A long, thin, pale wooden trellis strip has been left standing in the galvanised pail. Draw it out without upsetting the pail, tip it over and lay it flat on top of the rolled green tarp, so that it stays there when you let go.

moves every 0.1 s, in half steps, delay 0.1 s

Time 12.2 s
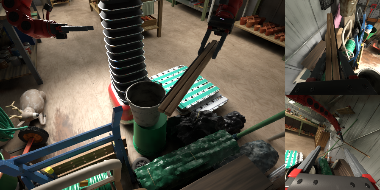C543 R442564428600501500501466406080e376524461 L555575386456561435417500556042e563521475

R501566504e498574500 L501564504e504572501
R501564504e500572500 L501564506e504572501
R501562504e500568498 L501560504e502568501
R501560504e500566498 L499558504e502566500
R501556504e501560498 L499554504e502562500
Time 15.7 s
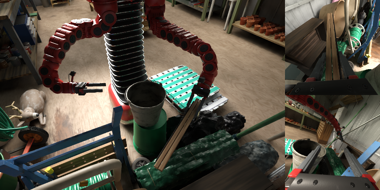C543 R442646428600501500501466406080e376607461 L555657386456561435417500556042e563603475

R500544502e503548497 L500542502e500552500
R500540502e503544497 L501538504e500548500
R500532502 L499532504e500542500
R502522501 L501524504
R501514504e500522500 L501514504e502522501
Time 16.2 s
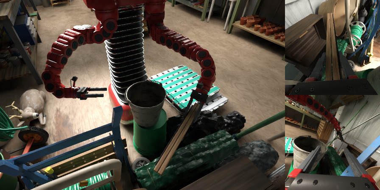C543 R442654428600501500501466406080e376615460 L555665386456561435417500556042e563612475

hold
hold
R500498502
hold
hold
hold
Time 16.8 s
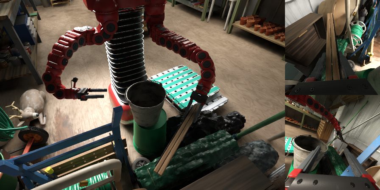C543 R442656428600501500501466406080e376617460 L555667386456561435417500556042e563614475

R502502501 L499502502
R500510502e500516498 L499510502e502518500
R500522502e500528498 L499522504e502530500
R501536504e500540498 L501534504e502542501
R503548503e500552500 L501546504e502554501
R502558501e498566500 L500556502e504564501
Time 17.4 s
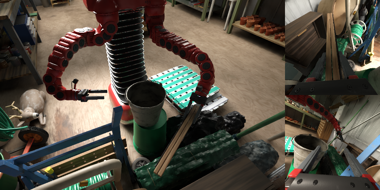C543 R442659428600501500501466406080e376621460 L555670386455561435417500556042e563617475

R500560502e498568500 L500560502e504566501
R500560502e498566500 L500558502e504566501
R500554502e500558500 L499552502e502560500
R500548502e500554500 L499546502e500556500
R500550502e500554500 L499546502e502556500
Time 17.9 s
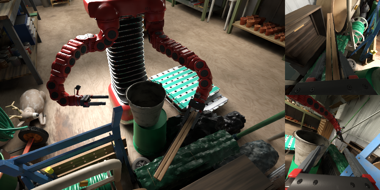C543 R443671428600501500501466406080e376633461 L555682386456561435417500556042e563629475

R500546502e500550500 L500544502e502552500
R500550502e500554498 L500548502e502556500
R500548502e501554498 L500548502e502556500
R500552502e500558498 L500552502e502560500
R500552502e500558500 L499550502e502558500
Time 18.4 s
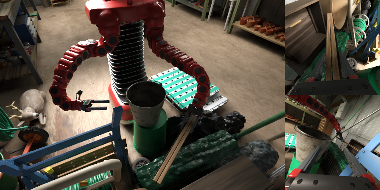C543 R443681428600501500501466406080e376643461 L555692386456561435417500556042e563639475

R500552502e500558500 L500550502e502558500
R500552502e500558500 L499550504e500558500
R500552502e501556498 L500550502e500558500
R500554502e500560498 L500554502e502562500
R500554502e500560498 L500554502e502562500
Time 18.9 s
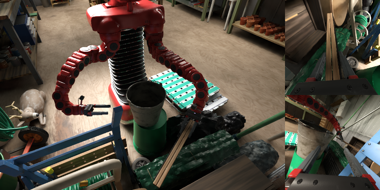C543 R442692428600501500501466406080e376654461 L555703386456561435417500556042e563650475

R500554502e500560500 L501554504e502562501
R500556502e500562500 L499554502e500564502
R500558502e500562500 L499556502e502564500
R500556502e500560500 L500554502e502562500
R500554502e501558498 L500554502e502560501
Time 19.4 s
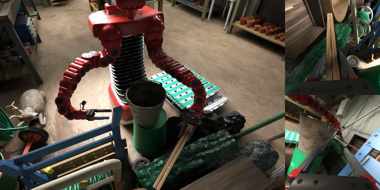C543 R442703428600501500501466406080e376665461 L555714386456561435417500556042e563661475

R500548502e501552498 L500548502e500556500
R500540502e503544497 L499540502e500550500
R502528501 L500528502e502538500
Le501524498
R500506502
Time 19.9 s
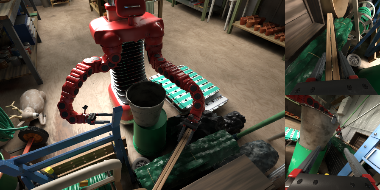C543 R442713428600501500501466406080e376674460 L555724386456561435417500556042e563671475

hold
hold
R500498502
hold
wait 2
L499498502
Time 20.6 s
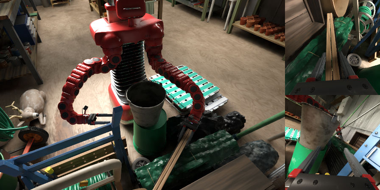C543 R442714428600501500501466406080e376676460 L555725386456561435417500556042e563672475

R500500502 L499500502
R500502502
L500502502
R500504502 L500502502
R502504501 L500504502
R502506501e500512500 L500506502e500514502
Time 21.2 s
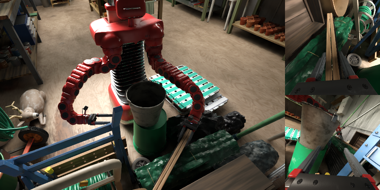C543 R442714429600501500501466406080e376676460 L555725386456561435417500556042e563673475

R502508501e500514500 L500506502e498516500
R500508502e500514502 L500508502
R500510502e500514500 L500506502
R500510502e500514500 L500508502
R500510502e500516500 L500508502
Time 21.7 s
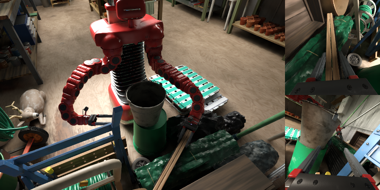C543 R443716429600501500501466406080e376678461 L555727386456561435417500556042e563675475

R500510500e500514500 L499510502
R500510500e500516498 L500510502
R500512500e500516498 L499512502e500518500
R500494502e500500500 L500496502e502500500
hold
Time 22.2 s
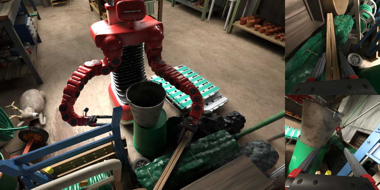C543 R442719429600501500501466406080e376681460 L555729386456561434417501556042e563677475

R500488502
hold
hold
L499498502500500500512
hold
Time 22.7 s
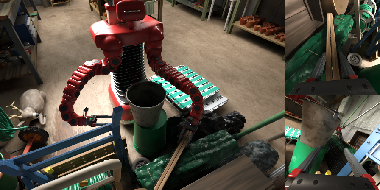C543 R442718429600501500501466406080e376680461 L555729386456561435417500556042e563676475

hold
hold
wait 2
L501486504
L501462506
Re498502500 L501432512e487458507
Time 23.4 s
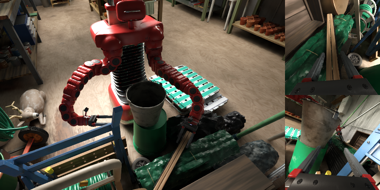C543 R442718429600501500501466406080e376680461 L555729386456562435417500556054e563676475

Re499502502 L502406524e479462516
Re499504502 L502394539e473470525
L506394556
L507400566
L508412570
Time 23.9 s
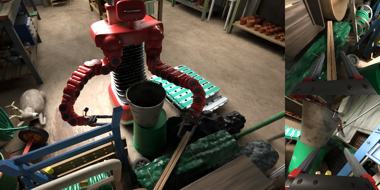C543 R442718429600501501501466406080e376680461 L556713391456561434417500556054e559669478

Re500502498 L506430563e495488538
L505456544
L500478525
hold
hold
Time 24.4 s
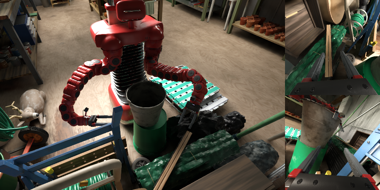C543 R442718429600501500501466406080e376680461 L557700402456562434417500556054e557666485

hold
hold
hold
L500498500
L502498500
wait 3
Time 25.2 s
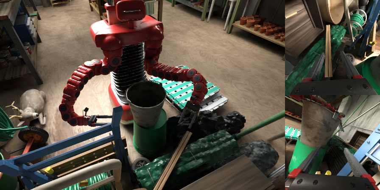C543 R442718429600501500501466406080e376680461 L557700402456562435417500556054e557666485

L500496500498500500527
hold
hold
L500498502
hold
hold
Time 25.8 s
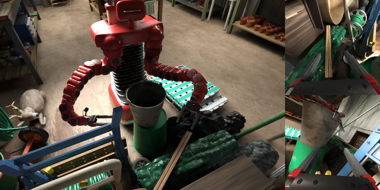C543 R442718429600501500501466406080e376680461 L557700402455561434417500556080e558666485

hold
hold
hold
hold
hold
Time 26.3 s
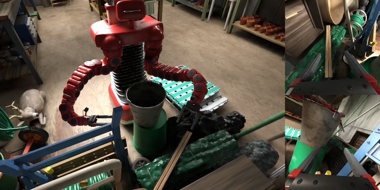C543 R442718429600501500501466406080e376680461 L557700402455561434417500556080e558666485

hold
hold
hold
hold
hold
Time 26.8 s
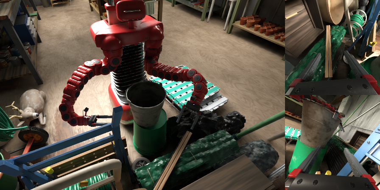C543 R442718429600501500501466406080e376680461 L557700402455561434417500556080e558666485

done
